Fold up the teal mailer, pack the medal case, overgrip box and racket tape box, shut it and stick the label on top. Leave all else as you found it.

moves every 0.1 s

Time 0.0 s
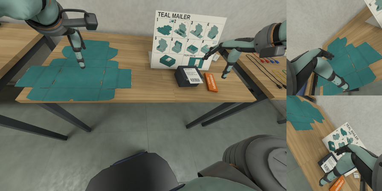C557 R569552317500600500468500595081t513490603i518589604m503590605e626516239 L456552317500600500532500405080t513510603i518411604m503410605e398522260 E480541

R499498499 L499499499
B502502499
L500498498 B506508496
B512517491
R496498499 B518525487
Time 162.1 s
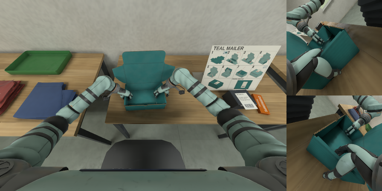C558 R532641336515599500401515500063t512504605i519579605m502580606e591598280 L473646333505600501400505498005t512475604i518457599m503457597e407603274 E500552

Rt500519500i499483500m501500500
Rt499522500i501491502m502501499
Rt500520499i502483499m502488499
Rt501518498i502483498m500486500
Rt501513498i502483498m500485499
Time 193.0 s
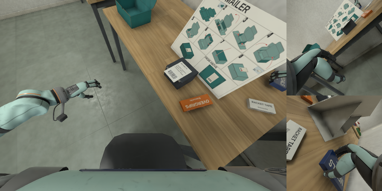C567 R662599306510599509432500573053t513508605i518573605m503573605e632564230 L441605300528592528435540435051t513493605i518429606m504429605e365563219 E500552

R499495499 L499497499501500499500
R499489498e500493500 L499491498e498484503
R499482498501500500500t500518498i499487499m500494499e499485500 L499483498501500500500e497470506
R499475498i499488499e498479501 L499476498e498465506
R499471498t500517498e498476502 L499472498e498463506
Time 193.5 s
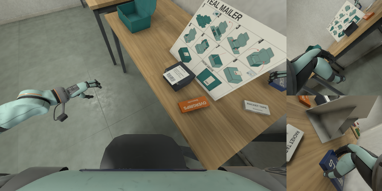C565 R662599310510599510432499573053t513507604i518573605m503573605e632565233 L441605303529591529435541436051t513493605i518429606m504429605e364559223 E500552

R499473498t500516498i500489499m500495499e498477502 L499474498e499466505
R500478499e498479502 L499478499e500473504
R499481500e498482502 L499482500e500478503
R499483500e498484502 L499484500e500480503
R499483500501500499500t501515499e497484502 L499484499e501481502
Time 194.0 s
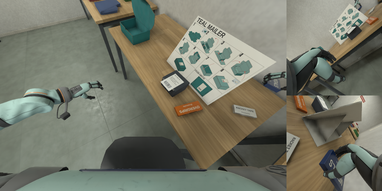C562 R662600317510599510432499573053t513507604i518572605m503573605e631566241 L441606310529591529435541436051t513493605i518429606m504429605e364557232 E500552

R499480499e497481502 L499481499e501478502
R499478498i500490500e497478503 L499479498e501476502
R499479498e497478504 L499480498e501475503
R499482500499500500500t500517499i499489500e496480505 L499484499e501478503
R499489500t500518498i499488499e496486505 L499490500499500500500e501485504
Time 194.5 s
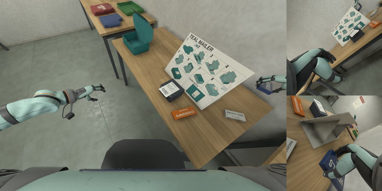C558 R663604324510599510432499573053t513507604i518572605m503573605e630569250 L441610318529591529435541436051t513493605i518429606m504429605e365558240 E500552

R499496500t500519498i499487499m501494499e497496503 Le501492504
Rt501520497i500486499
Ri500487499
hold
Rt501519498m500494499 L500498498
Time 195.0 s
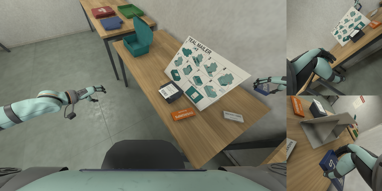C558 R663606325510599510432500573053t513507604i518572605m504573605e629570251 L441612319529592528435540436051t513493605i518429606m504429605e365558241 E500552

R495497494t501518498i499488499
R483498479502500503500t501517498i499489499m500495499
R472499465503499506500t501516499
R467500459504499507500t501515499i500490500
R466500459504499508500m500495500
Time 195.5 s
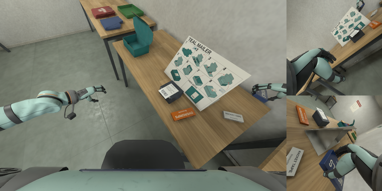C558 R652607313504599514432493573053t513507604i518572605m504573605e630576231 L441612318529592528435540436051t513493605i518429606m504429605e365558241 E500552

R464500462504498509500t501516499
R462500466504498509500t501518498i500488499m500494499
R460500468503499508500t501520498i499487499
R458500469503499508500i499486499m500493499
R457501470504498509500i499487499m500494499
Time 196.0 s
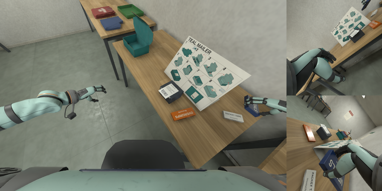C558 R631608295490597521433478571053t513507605i518572605m503573605e623584207 L441612319529592528435540436051t513493605i518429606m504429605e365559242 E500552

R457501470504498509500
R457500471504498509500e474517468
R458500471504498508500
R458501471504498508500
R463501475503498508500
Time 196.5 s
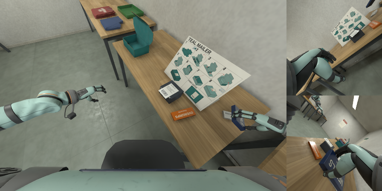C558 R607609280476593528435463566053t513507605i517572605m503573605e608592189 L441612319529592528435540436051t513493605i518429606m504429605e365558242 E500552

R479499486502499505500
R493499495
hold
hold
hold
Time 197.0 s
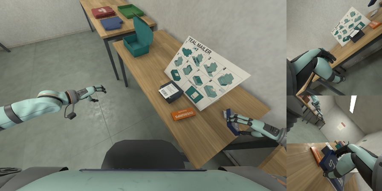C558 R602609276472591529436459565053t513507605i517572605m503573605e604594185 L441612319529592528435540436051t513493605i518429606m504429605e365558242 E500552

hold
B501501499
B502504498
B504508495
B506512492
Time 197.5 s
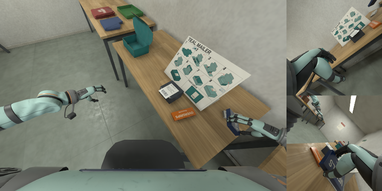C558 R601609276472591529436459565053t513507605i517572605m503573605e603594186 L441612319528592528435540436051t513493605i518429606m504429605e364559242 E500552

R498497501 B509516490
B511519488
Rt500520497i500487499 B513523486
B515527483
B516530481
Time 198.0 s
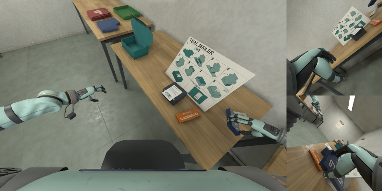C558 R602609276472591529436459565053t513507604i518572605m503573605e604594186 L441612319529592528435540436051t513493605i518429606m504429605e364559242 E500552

B518533479
Rt500518498i500488499 B521536477
Rt500517498i500489499m500495499 B523540475
B524543473
Rt500516499i500490500 B525545471
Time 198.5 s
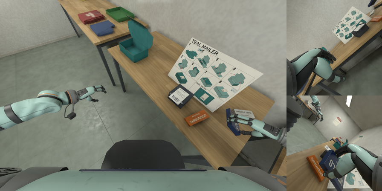C558 R602609276472591529436459565053t513507604i518572605m503573605e604594185 L441612319529592528435540436051t513493605i518429606m504429605e365559242 E500552

Rt500515499 B527548470
Rm500496500 B529550468
Rt500517498i499489499m500495499 B530552467
Rt500520498i499488499m500494500 B531555465
Ri499487499m500494499 B533557464
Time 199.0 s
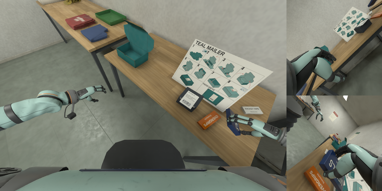C558 R602609276472591529436459565053t513507604i518572605m503573605e604594186 L441612319529592528435540436051t513493605i518429606m504429605e365559242 E500552

B534558463
Ri500488499 B534559462
B535561461
B536562461
B537563460
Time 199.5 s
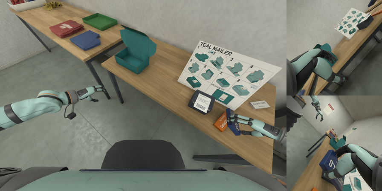C558 R602609277472591529436459565053t512507604i518572605m503573605e604594186 L441612319529591528435540436051t513493605i518429606m504429605e365559242 E500552

Rt501519498 B537564459
B537564459
B538564459
B538564459
B537564459
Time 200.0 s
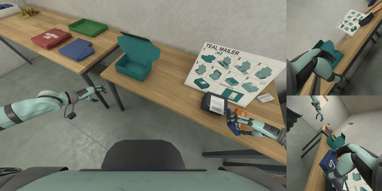C558 R602609276472591529436459565053t512507604i518572605m503573605e605594185 L441612319529591528435540436051t513493605i518429606m504429605e365558242 E500552

B537564459
B537563460
B536562461
B535561461
B534559462
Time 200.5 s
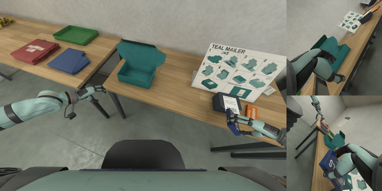C558 R602609276472591529436459565053t512507604i518572605m503573605e605594185 L441612319529591528435540436051t513493605i518429606m504429605e365558242 E500552

Rt502518498i500489499m500495499 B534558463
B533556465
B531554466
B530552467
L501498499 B529550468
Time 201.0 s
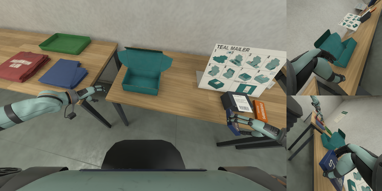C558 R602609276472591529436459565053t514507604i518572605m503573605e605593185 L441612319529591528435540436051t513493605i518429606m504429605e365558242 E500552

B527547470
B525545471
B524543473
B522539475
B520536477
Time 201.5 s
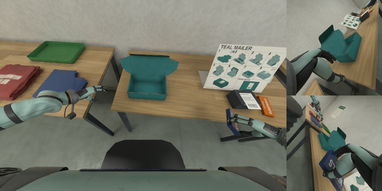C558 R602609276472591529436460565053t514507604i518572605m503573605e605593185 L441612319529591528435540436051t513493605i518429606m504429605e366558242 E500552

B518533480
Rt500517499i499489500m500495500 B517529482
B515526483
B513523485
Rt500519498i500487499 B510519488
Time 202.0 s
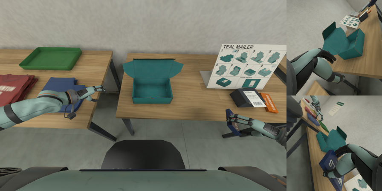C558 R602609276472591529436460565053t514507605i518572605m503573606e605593185 L441612319529592528435540436051t513493605i518429606m504429605e365558242 E500552

Rt500522497i500485499m500493499 B508515491
Rt500524496i500484499 B506511493
B504507495
Rt501523497i499485499 B502504498
Rt501522497
